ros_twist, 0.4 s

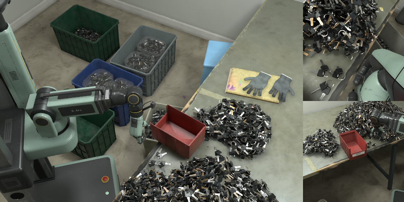R 474 -146 135, 37 13 -92, -55 -77 -33, 5, tips 17 32 107, 18 62 108, 7 44 74, -10 40 66. Camera 366 -1131 1513, 10 65 -75, 98 -20 -5

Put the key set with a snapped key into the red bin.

twist: {linear: {x: -0.016, y: -0.047, z: -0.066}, angular: {x: -0.14, y: 0.15, z: -0.18}}
gripper: {position: 0.005}
thumb: {thumb_x: 0.000, thumb_y: 0.000, thumb_z: 0.000}
index: {index_x: 0.000, index_y: 0.000, index_z: 0.000}
middle: {middle_x: 0.000, middle_y: 0.000, middle_z: 0.000}
ring: {ring_x: 0.000, ring_y: 0.000, ring_z: 0.000}
